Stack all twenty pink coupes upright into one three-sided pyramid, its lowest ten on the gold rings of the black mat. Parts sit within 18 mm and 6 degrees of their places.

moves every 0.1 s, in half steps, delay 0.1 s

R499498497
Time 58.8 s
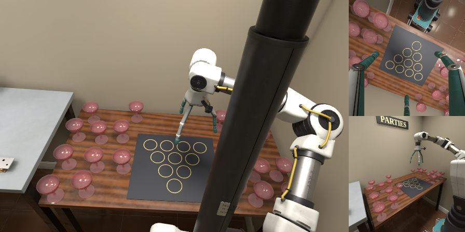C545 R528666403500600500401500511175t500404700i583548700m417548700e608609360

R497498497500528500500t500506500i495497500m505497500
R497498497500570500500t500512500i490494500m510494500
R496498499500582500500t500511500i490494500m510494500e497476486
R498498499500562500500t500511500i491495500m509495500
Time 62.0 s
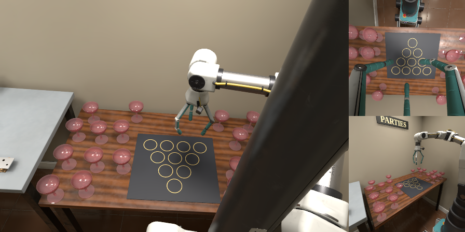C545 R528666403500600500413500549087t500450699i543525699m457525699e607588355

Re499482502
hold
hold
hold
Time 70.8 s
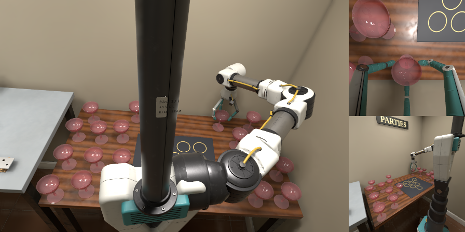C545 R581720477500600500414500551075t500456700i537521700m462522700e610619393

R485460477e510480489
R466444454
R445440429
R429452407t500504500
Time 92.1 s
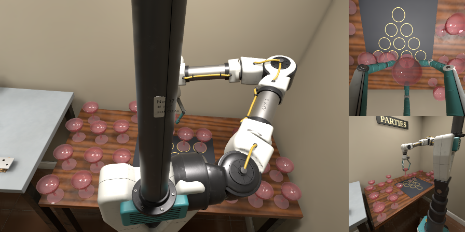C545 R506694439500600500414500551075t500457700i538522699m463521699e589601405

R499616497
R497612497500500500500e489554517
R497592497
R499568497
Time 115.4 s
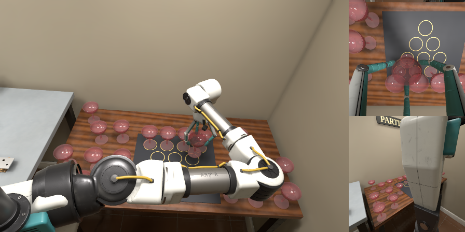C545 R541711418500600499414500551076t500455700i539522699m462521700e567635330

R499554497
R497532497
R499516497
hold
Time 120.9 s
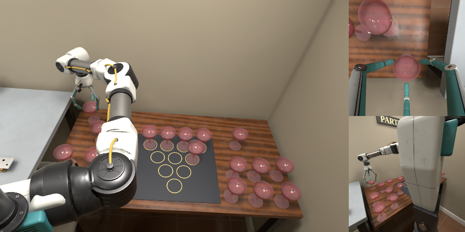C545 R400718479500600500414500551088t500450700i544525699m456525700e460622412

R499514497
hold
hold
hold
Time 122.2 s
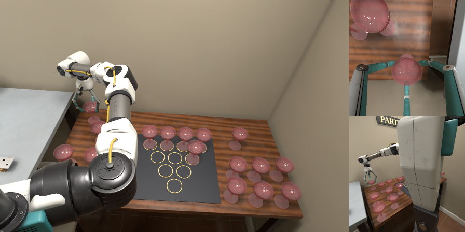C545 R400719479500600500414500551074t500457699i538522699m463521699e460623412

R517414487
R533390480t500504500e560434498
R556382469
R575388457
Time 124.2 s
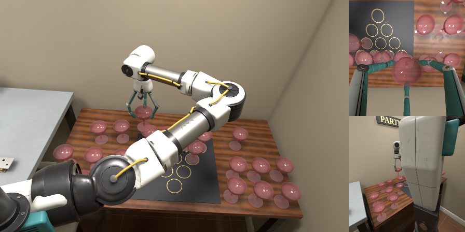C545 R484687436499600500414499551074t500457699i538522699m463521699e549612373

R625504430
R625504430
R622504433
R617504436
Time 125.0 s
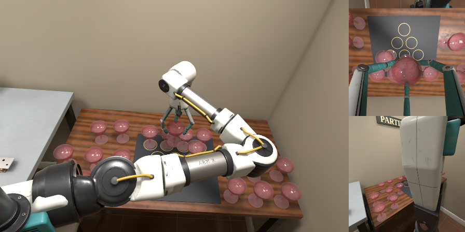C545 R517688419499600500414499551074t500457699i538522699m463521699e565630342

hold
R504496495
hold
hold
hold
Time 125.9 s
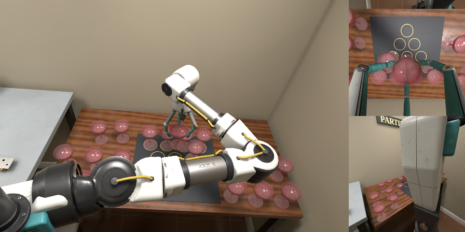C545 R518695419500600500414500551074t500457699i538522699m463521699e565631340

R497614497
R498610495e499508496
R499590496e501502498
R499568497e499498502
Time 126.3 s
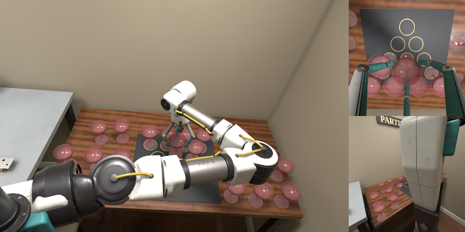C545 R518713419500600499414500551074t500457699i538522699m463521699e565632340

R499544497e501490503
R499524497
hold
hold
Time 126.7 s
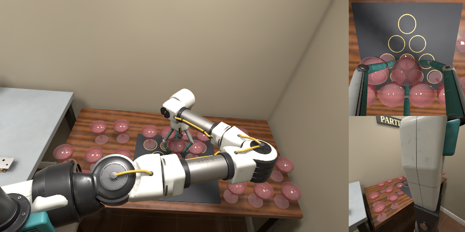C545 R518719419500600500414500551074t500457699i538522699m463521699e565630341

hold
hold
R499498497t500503500i496498499m503498500
R499500497t500501500i499499500m501499500
Rt500499500i501500500m499500500
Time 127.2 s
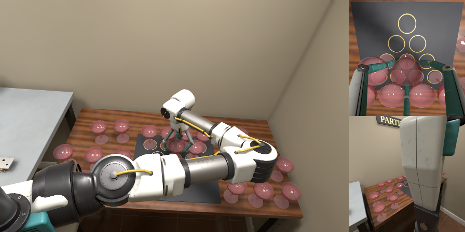C545 R518719419500600500414500551075t500456699i538522699m462522699e565630341

Rt500499500i501500500m499501500
R497490497t500498500i502501500m498501500
R499482497t500497500i502502500m498501500
R499466497t500495500i505503500m495503500
R499452497t500496500
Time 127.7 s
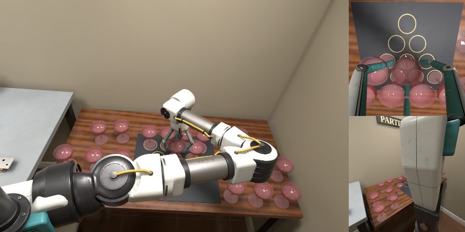C545 R518718418500600500414500551080t500453699i540523699m460523699e565630341

R499440497
R499436497
R499448497
R498462499
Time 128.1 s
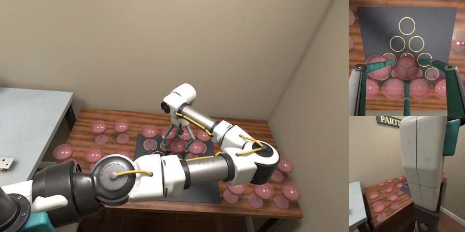C545 R518708419500600500414500551088t500450699i544525699m456525699e566630340

hold
hold
hold
hold
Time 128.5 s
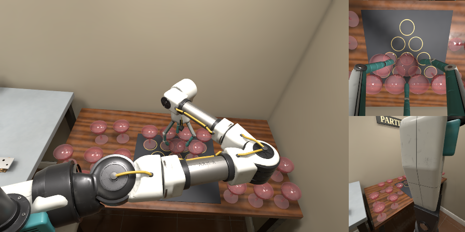C545 R518706419500600500414500551088t500450699i544525699m456525699e566630340

B499500499
B495498491
B487493475
B477487458
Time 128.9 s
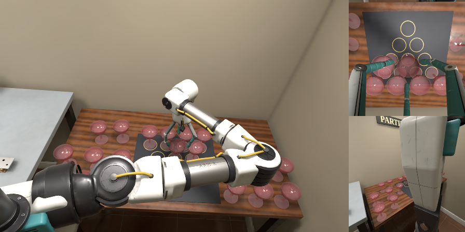C545 R526706411500600500416501555088t500450699i544525699m456525699e569630333

R505498491502500501500 B469483445
B464481438
B463481435
B465483438
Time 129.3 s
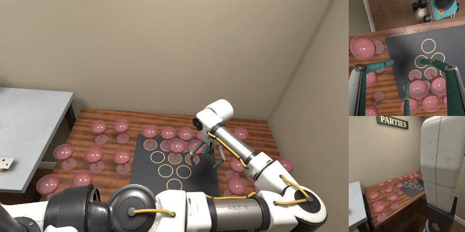C545 R556706383500600500426500568088t500450699i544525699m456525699e586630295

B470486446
B478490459
B487494476
hold
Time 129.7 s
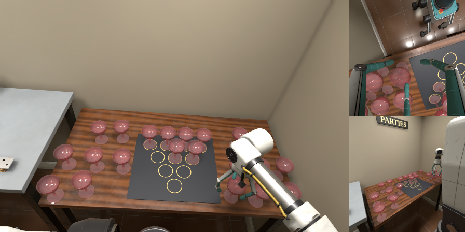C545 R574706357500600501435499576088t500450699i544525699m456525699e592630268

hold
hold
R501498498
hold
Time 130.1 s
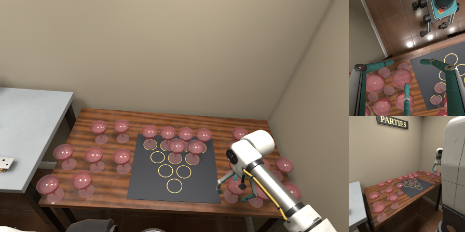C545 R573706358500600500435500576088t500450699i544525699m456525699e592630268

hold
hold
hold
hold
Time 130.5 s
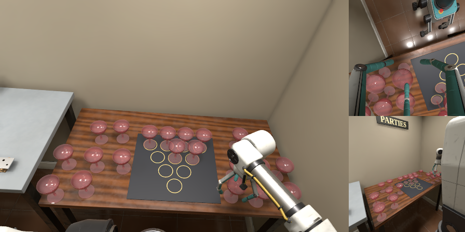C545 R574706358500600500435500576088t500450699i544525699m456525699e592630268

R487476502
R472458507500498500500
R438446520500494500500
R406448532500492500500
R379460541500490500500
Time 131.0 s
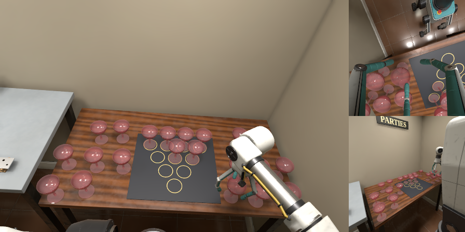C545 R568700360500600500434500575088t500450699i544525699m456525699e593628273

R366474547500490500500
R360488547500488500500
R357496548500488500500
R357502548499488502500e478456620
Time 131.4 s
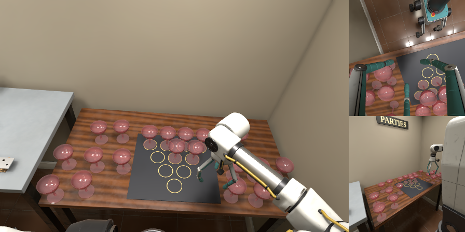C545 R548697368501600500430500571088t500450699i544525699m456525699e592621290

R358508547499490502500e470456623
R360510547501490503500e462458624
R360512547502488501500e452464627
R360514547502488501500e441464628
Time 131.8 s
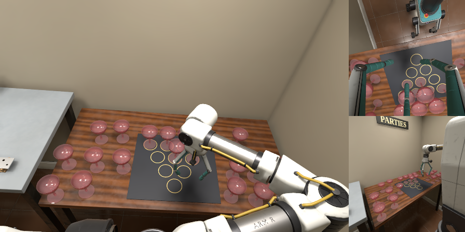C545 R525698376500600500426500567088t500450699i544525699m456525699e586614312

R360516547500488500500
R360518547499490502500
R360518547499488502500
R360520547501488503500
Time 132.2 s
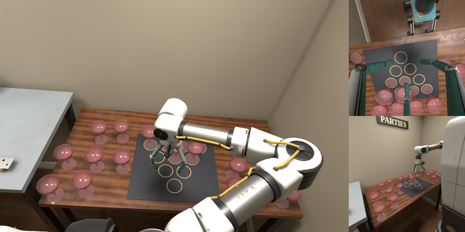C545 R500702384501600499421501561088t500450699i544525699m456525699e573609334

R360520547502488501500e404500608
R360522547502490501500e395500603
R360520547502490501500e391504595
R362520546501490503500e391506584
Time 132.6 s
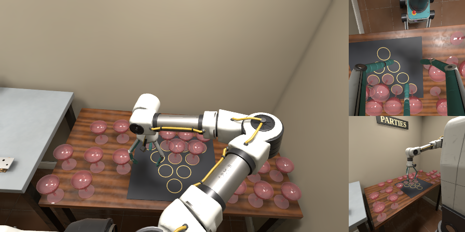C545 R481705391501600500418501557088t500450699i544525699m456525699e556609352

R370518542501488503500
R390516535
R414512526502492501500
R443506516
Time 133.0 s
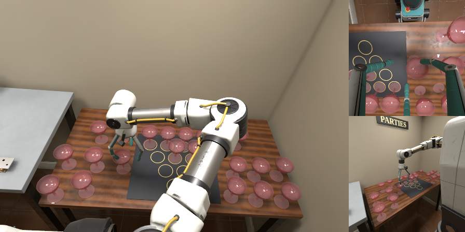C545 R459708399500600500415501552088t500450699i544525699m456525699e539610362

R467502509
hold
hold
hold
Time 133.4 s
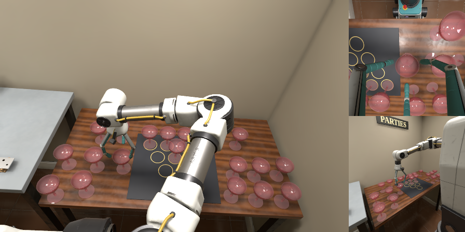C545 R455709400500600500414500551088t500450699i544525699m456525699e536611364

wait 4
R501500498
hold
hold
hold
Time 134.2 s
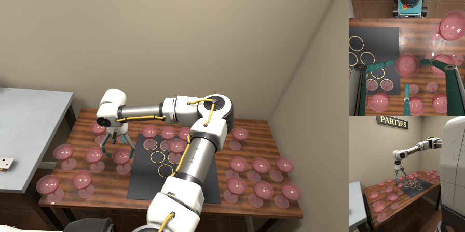C545 R456709400500600500414500551088t500450699i544525699m456525699e536611364

hold
R499518497
R501538498
R501552498
R501552498
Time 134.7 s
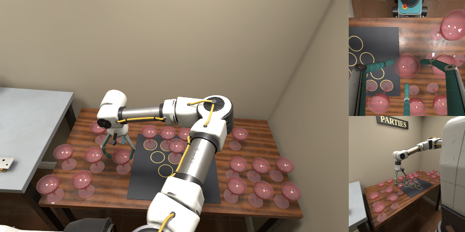C545 R456713400500600500414500551088t500450699i544525699m456525699e536614364

R499540497500500500500
R499530497
hold
hold
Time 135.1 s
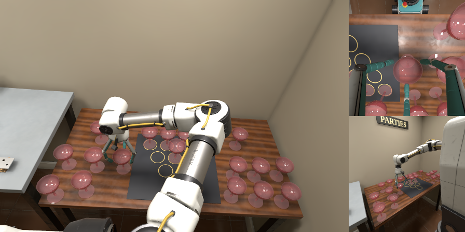C545 R456719400500600500414500551088t500450699i544525699m456525699e536618365

hold
hold
Rt500503500i498499500m503499500
Rt500505500i496497500m504498500
Rt500505500i496497500m504497500
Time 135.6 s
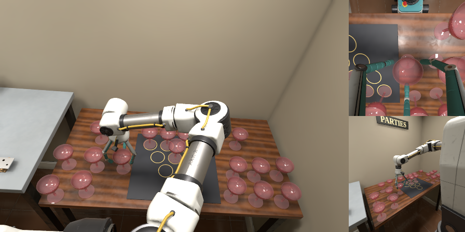C545 R456720400500600500414500551083t500453699i542524699m459524699e536618365

Rt500505500i496498500m504497500
Rt500501500i498499500m502499500
Rt500504500i494497500m505497500
hold
Rt500504499i494497499m506497499
R498494499i494497499
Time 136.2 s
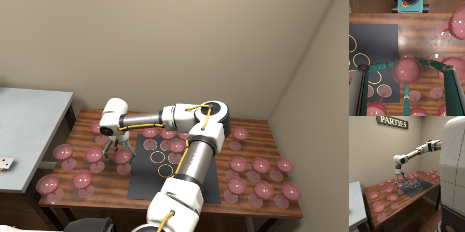C545 R456720400500600500414500551074t500458699i538522700m462521699e536618365

R504476501e506482496
R515452505
R537424515
R559406525
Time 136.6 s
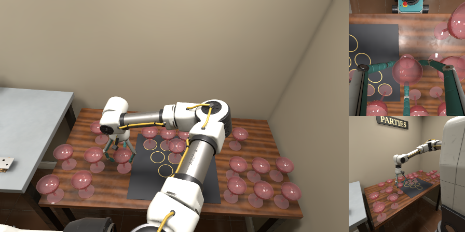C545 R457716401500600500414500551074t500458699i538522699m462521699e538614364

R579398535
R591400541e557458461
R599406544e555458458
R605416546
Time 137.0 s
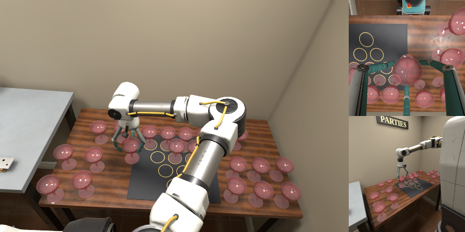C545 R470701407500600500414500551074t500458699i538522699m462521699e547607358

R608428549
R606442549
R591462541
R571478532
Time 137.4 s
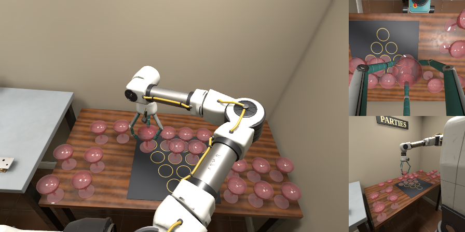C545 R487690415500600500414500551074t500458699i538522699m462521699e554604352

R544490518
R524496511
hold
hold
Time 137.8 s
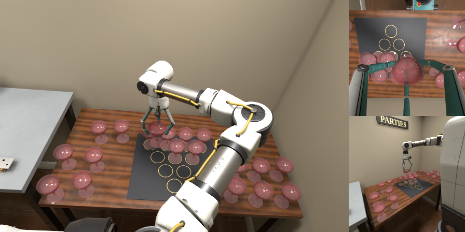C545 R495689419500600500414500551074t500458699i538522699m462521699e556605351

hold
R499496497
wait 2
R497518497e499506502
R495544496e498516506
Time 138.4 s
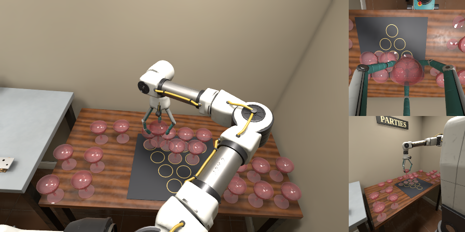C545 R495689419500600500414500551074t500458699i538522699m462521699e556605351

R495580496e496534511
R496606499
R499616497
R499610497
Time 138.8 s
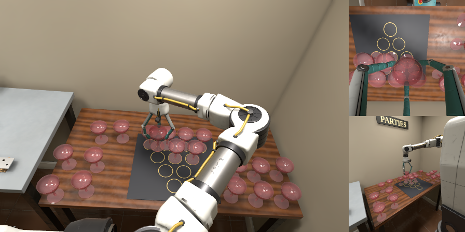C545 R495702419500600500414500551074t500458699i538522699m462521699e555611352

R497590497t500503500m506499499e495540509
R497568497
R499544497
R499524497
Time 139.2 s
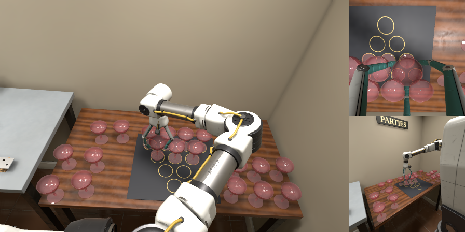C545 R495716419500600500414500551074t500458699i538522699m463522699e554617354

R499512497
hold
hold
Rm505497500
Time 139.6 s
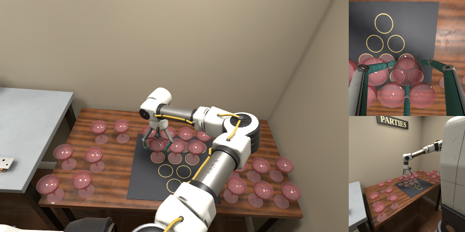C545 R495719419500600500414500551074t500458699i538522699m463522699e554618354

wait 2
R499498497t500501500i497498500m503499500
Rt500501500i501500500m500501500
Rt500499500m499501500
Rt500498500i502501500m499501500
R498492499t500497500i502501500m498501500
R498484499t500497500i502502500m497501500
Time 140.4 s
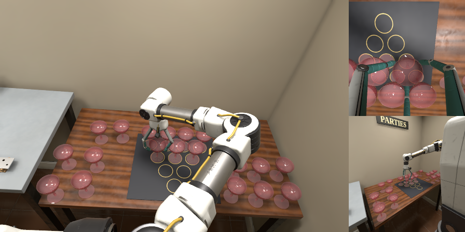C545 R495719419500600500414500551078t500456699i540523699m461523699e554618354

R498468499t500494500i504502500m496502500
R499452497i503502500
R508424495
R522402491
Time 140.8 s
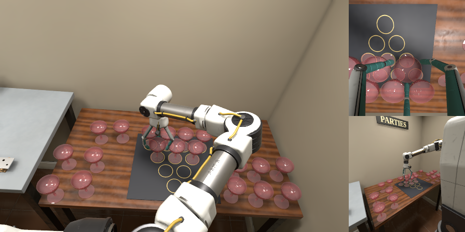C545 R496713419500600500414500551087t500450699i544525699m457525699e555615353

R555404484
R590424475e560470441
R615454469e570486430
R629478466e573496422
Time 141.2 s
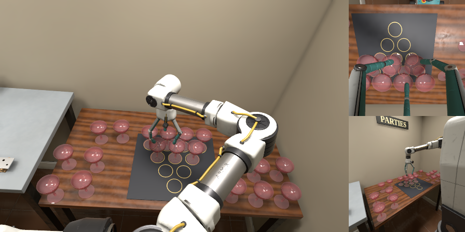C545 R510699416500600501414500551087t500450699i544525699m457525699e564610345

R634494465e568510424
R636504466e564516423
R634510465e560522422
R634514465e553518423
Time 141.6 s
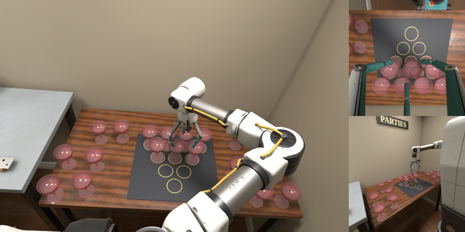C545 R530700411500600500414500551087t500450699i544525699m457525699e575612332

R634516465
R634520465
R634520465
R634522463
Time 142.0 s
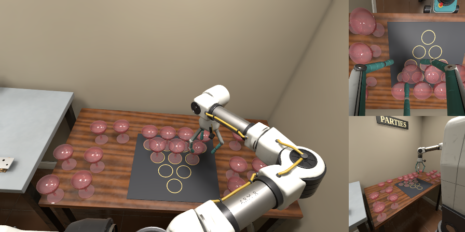C545 R551703406499600500414499551087t500450699i544525699m457525699e582615320

R636520464
R634520465e525516449
R631518466e518512456
R622514469e514510462
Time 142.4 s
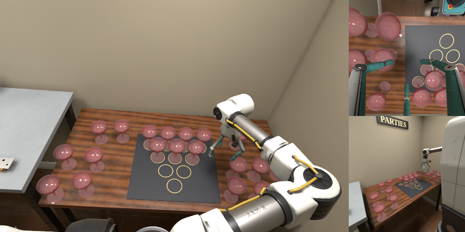C545 R576708400499600500414500551087t500450699i544525699m457525699e587618311

R601510473e510510472
R576506478
R548502485
R526498492
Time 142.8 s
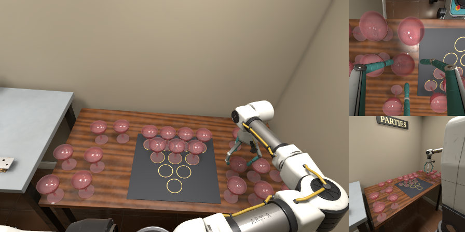C545 R588709398500600500414500551087t500450699i544525699m457525699e588619306

hold
R503496497
hold
hold
hold
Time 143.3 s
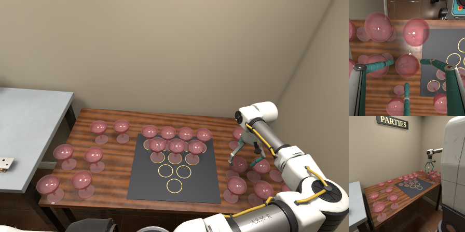C545 R590709397500600500414500551087t500450699i544525699m457525699e588619306

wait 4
R496496499
hold
hold
R495518496
R495538496
R495552496
R497550497
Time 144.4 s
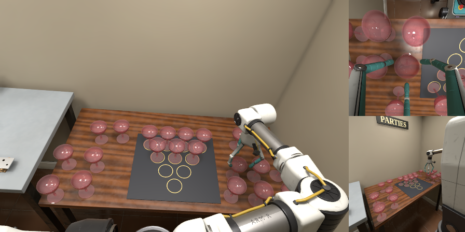C545 R589714397500600500414500551087t500450699i544525699m457525699e588620307

R497540497
R497526497
R499514497
hold
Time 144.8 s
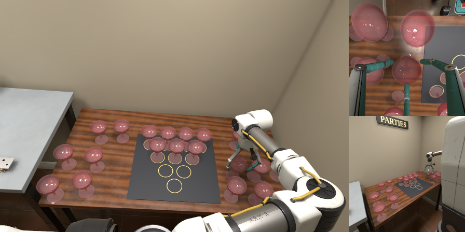C545 R589719397500600500414500551087t500450699i544525699m457525699e588622308

hold
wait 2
Rt500505500i496498500m504498500
hold
Rt500505500i496498500m504498500
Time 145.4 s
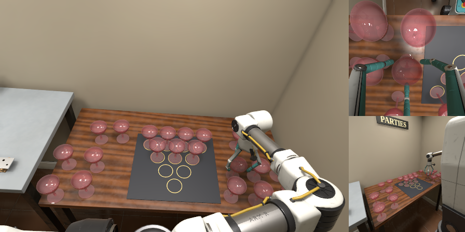C545 R589720397500600500414500551082t500453699i542524699m459524699e588622308

Rt500504500i496497500m504498500
Rt500502500i497498500
Rt500504499i495497499m505497499
R497484497t500505499i494497499m506496499
R497462497
R494426498t500504500
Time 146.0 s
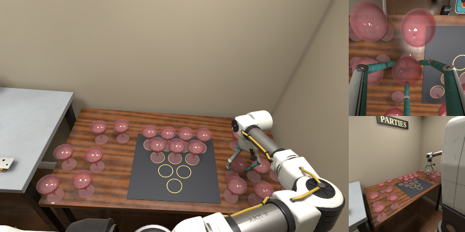C545 R589719397500600500414500551075t500457699i538523699m462522699e588622307

R490394498
R471376498
R445374499
R415390499
